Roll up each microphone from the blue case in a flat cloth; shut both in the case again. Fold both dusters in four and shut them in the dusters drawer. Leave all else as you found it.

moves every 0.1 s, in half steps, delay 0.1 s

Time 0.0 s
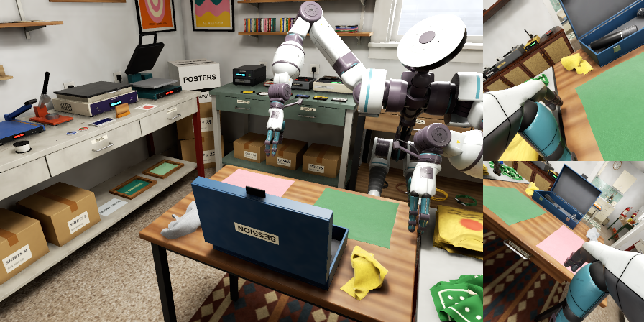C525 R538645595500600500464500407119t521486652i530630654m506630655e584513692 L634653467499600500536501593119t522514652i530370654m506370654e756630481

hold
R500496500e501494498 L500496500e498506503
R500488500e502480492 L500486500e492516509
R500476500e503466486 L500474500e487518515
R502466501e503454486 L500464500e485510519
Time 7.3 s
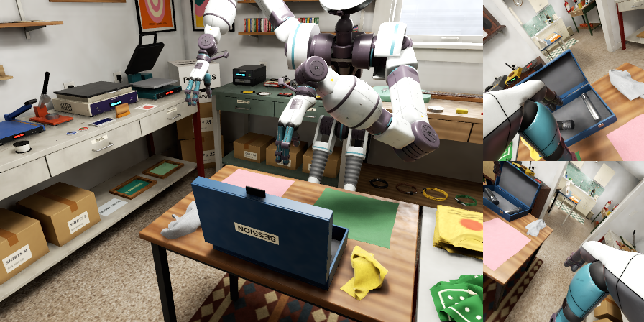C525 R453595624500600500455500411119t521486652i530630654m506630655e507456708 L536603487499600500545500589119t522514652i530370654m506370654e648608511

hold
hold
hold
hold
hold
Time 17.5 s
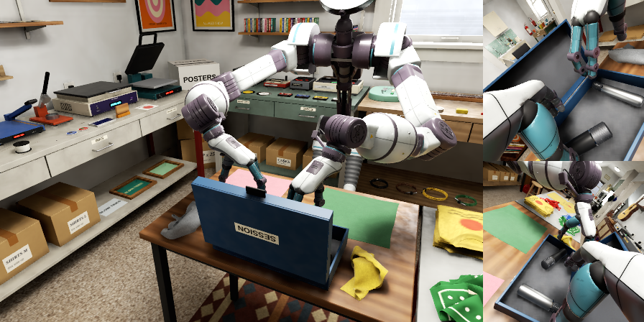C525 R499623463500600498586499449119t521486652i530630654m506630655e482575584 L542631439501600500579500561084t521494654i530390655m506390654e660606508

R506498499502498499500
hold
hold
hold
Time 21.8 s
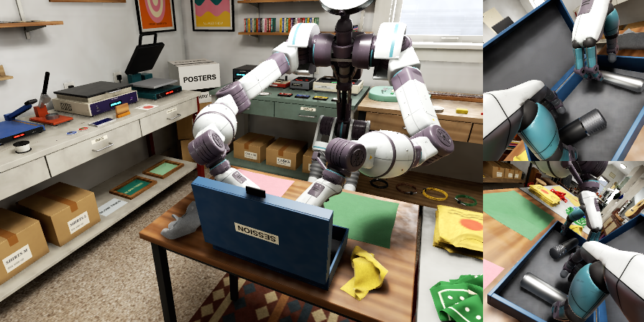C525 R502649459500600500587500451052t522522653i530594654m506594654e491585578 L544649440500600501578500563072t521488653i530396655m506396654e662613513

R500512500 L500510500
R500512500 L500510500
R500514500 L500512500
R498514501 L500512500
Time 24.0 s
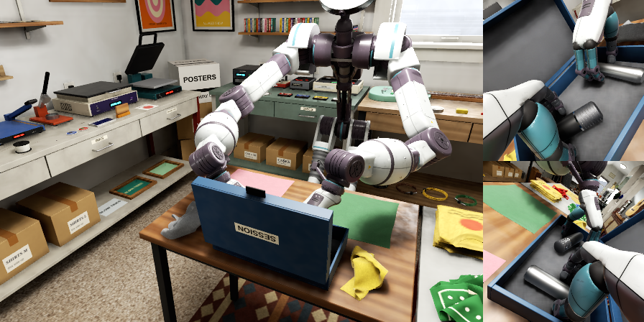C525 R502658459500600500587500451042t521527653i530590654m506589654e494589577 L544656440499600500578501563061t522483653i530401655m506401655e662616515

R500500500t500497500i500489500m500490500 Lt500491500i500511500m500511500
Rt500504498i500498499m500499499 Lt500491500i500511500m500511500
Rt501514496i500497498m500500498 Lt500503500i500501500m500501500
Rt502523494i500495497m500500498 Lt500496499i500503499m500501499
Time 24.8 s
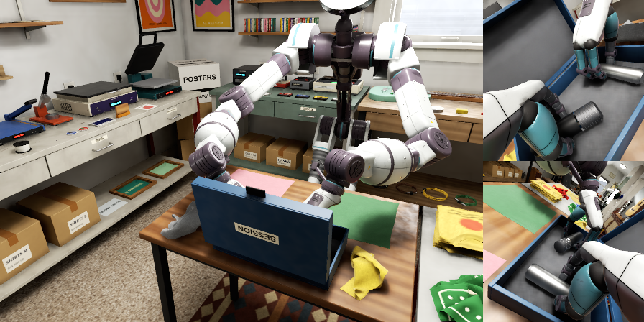C525 R502658459500600500587500451029t522534652i530584654m506584654e494589577 L544657440499600500578501563038t522472653i530414654m506413654e662616515

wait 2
R500496500 L500496500
R499490498 L500490500
R499476498 L498478501499500498500
R500464500 L498464501
R501456502501500502500 L500456504
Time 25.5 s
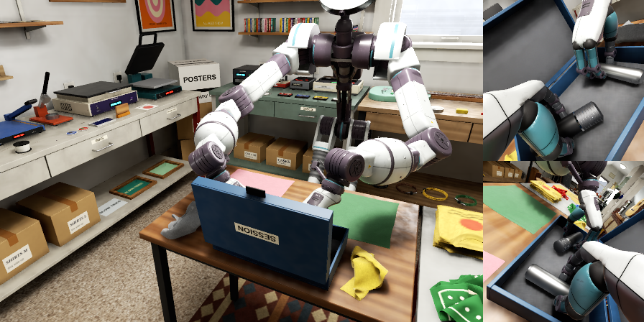C525 R502656459500600500587500451029t522534652i530583654m505583655e494588577 L544655440500600500578500563038t522472653i530415654m506414654e662616514

R500452504e480478508 L504452507e507482487
R501450506500502500500e473478514 L506452508502498499500e511482487
R501450511 L511452508502496499500
R501456511500504500500 L511460512
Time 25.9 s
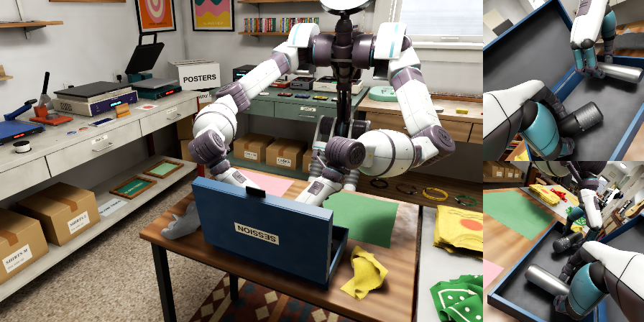C525 R502647460499600500587501450029t522534653i530583654m505583655e490584579 L544646441500600499578500563038t521472653i530415654m506414654e663613512

R498460510 L511464512500496500500
R502472508 L510474511
R501482506 L507484505
hold
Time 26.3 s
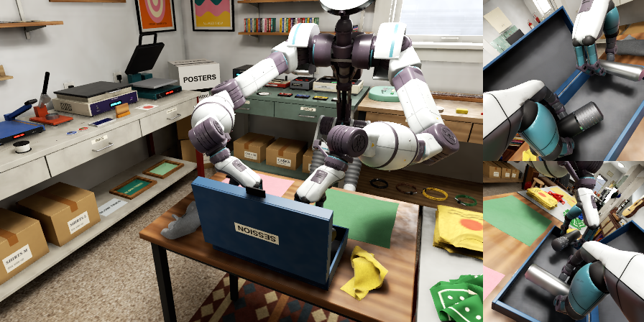C525 R502640462499600500586501449029t522534653i530583654m505583655e486582582 L546640443500600500576500565038t521472653i530415654m506414654e666612511

L500496500
hold
hold
R501498502500502500500
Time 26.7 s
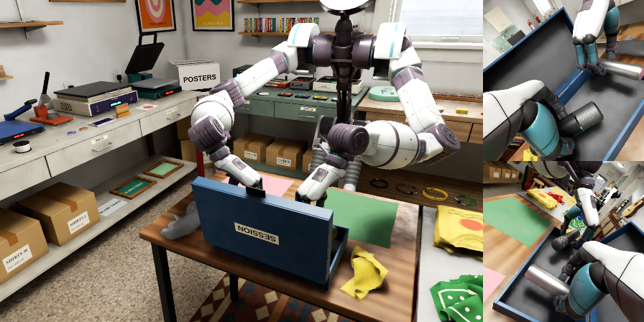C525 R502639462499600500586501449029t522534653i530583654m505583655e485582582 L547639443500600500576500565038t521472653i530415654m506414654e666611511

hold
R500498500
hold
R502498504 L502498504
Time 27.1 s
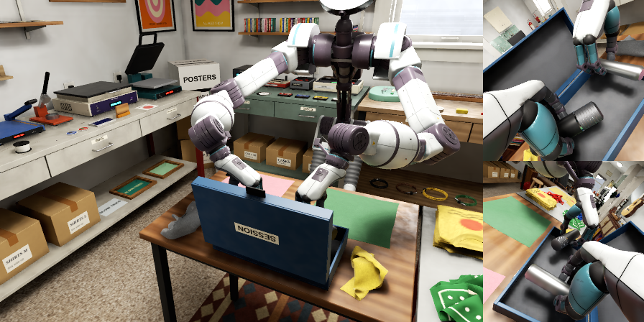C525 R502639462499600500585501448029t522534653i530583654m505583655e485582583 L547639443500600500576500565038t521472653i530415654m506414654e666611511

R501498511500504500500 L506498508500498500500
R499498523500512500500 L516498514500496500500
R496496536499520498500 L525496523500494500500
R494496550499526498500 L535496534500492500500
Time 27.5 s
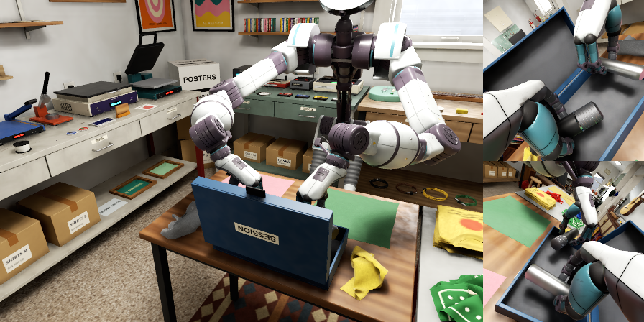C525 R502639464499600500584501445029t522534652i530583654m505583655e483583586 L548639444500600500575500566038t521472653i530415654m506414654e668612512

R495496561499532498500e442508588 L543496539500490500500
R496498567499534498500 L546498541500490500500
R495496565499536498500 L546496541500490500500
R496500567499536498500 L546500541502490499500
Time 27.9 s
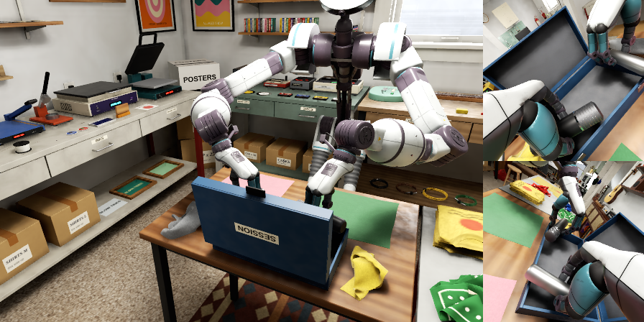C525 R501639475499600500571500429029t522534653i530583654m505583655e472585602 L556639451500600500571500571038t521472653i530415654m506414654e677615515

R495498565500534500500 L546498541502490499500
R495498565502534499500 L546498541502490499500
R497498564501534497500 L546498541500490500500
R497498564499534498500e470490576 L546500541500490500500e548504514
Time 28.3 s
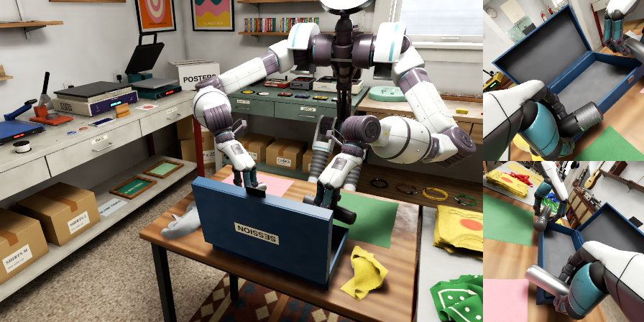C525 R500639488499600500551500414029t522534653i530583654m505583655e464585619 L565639460500600500566500575038t521472653i530415654m506414654e686618519

R496498567499534498500e473488575 L544500542501490497500
R497498564502536499500e478488570 L544500542502490499500
R499500564502536499500 L543502543502490499500
R503506562502534499500 L543506543502490499500
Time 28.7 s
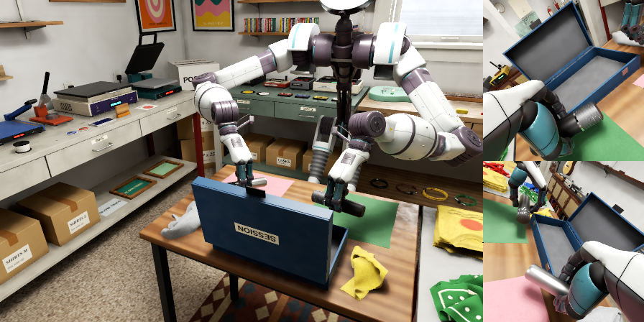C525 R500639501500600500528500404029t522534653i530583654m505583655e458583634 L574639468500600500560501580038t521472653i530415654m506414654e696619522

R504506561500534500500 L543504543500492500500
R507508557500534500500 L541506544500492500500
R511510555500536500500 L541508544501492497500
R514512553500536500500 L539510545501492497500
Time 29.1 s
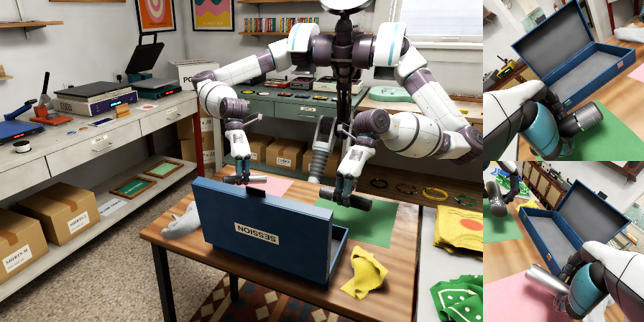C525 R500640513500600500504500400029t522534653i530583654m505583655e456584646 L583641477499600499555501584038t521472653i530415654m506414654e705620527

R514514553502536499500 L538512543502492499500
R514516553502534499500 L535516541500492500500
R515518551503534501500e501508524 L532518540502492499500t503481496
R513520547501532502500e503510519 L531520538502494499500
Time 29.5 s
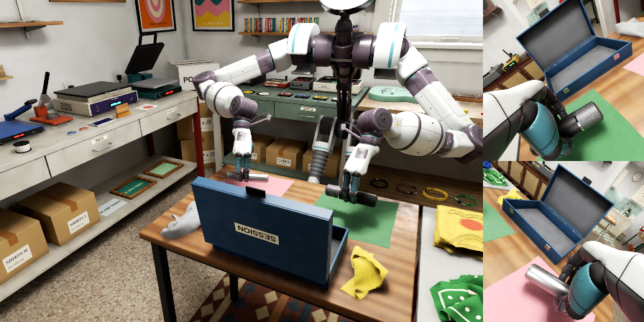C525 R503643523501600499479500402029t522534653i530583654m505583655e456586654 L590643485499600500550501587038t521472653i530415654m506414654e713622533

R512524545501530502500e504514516 L530520536500494500500
R511532539501524502500e505518513 L526526529e531500520
R508538529502518499500 L516530519499496498500e522500516
R506536515502512499500t500516496i499489497m501492497 L506530508
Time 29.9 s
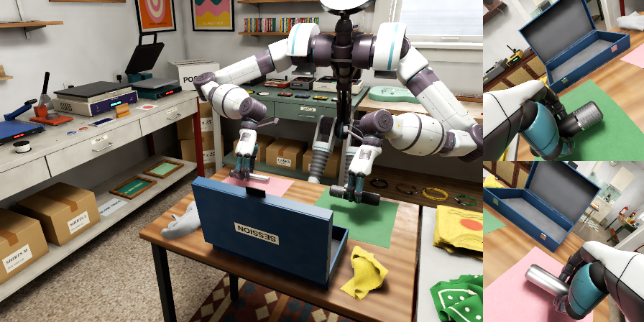C525 R505648533500600499459499409029t522534653i530583654m505583655e457589658 L596648492499600500546501589038t523472653i530415654m506414654e720622538

R501532506 L502526504
R501522502 L501514502
L500504500
hold
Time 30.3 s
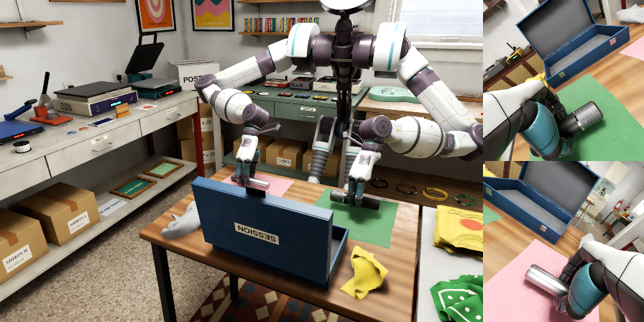C525 R506654535501600500455500411029t521533653i529583654m506583654e458591659 L597654493500600500546500589038t523472653i530415654m506414654e721623540

hold
Lt500481496
hold
hold
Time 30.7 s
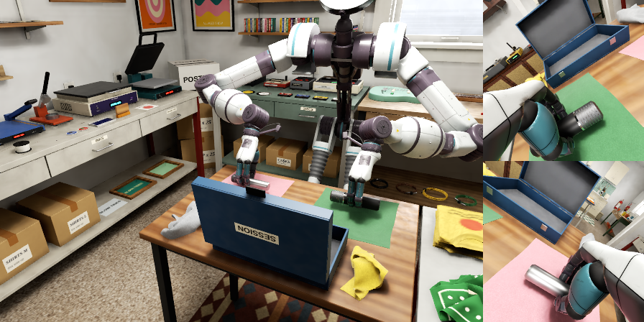C525 R506655535501600500455500411029t521533653i529583654m506583654e458592659 L597654493500600500546500589038t522472653i530415654m506414654e721623540

R500500500
R500502500 L500500500
R500504500 L500502500
R500504500 L500504500
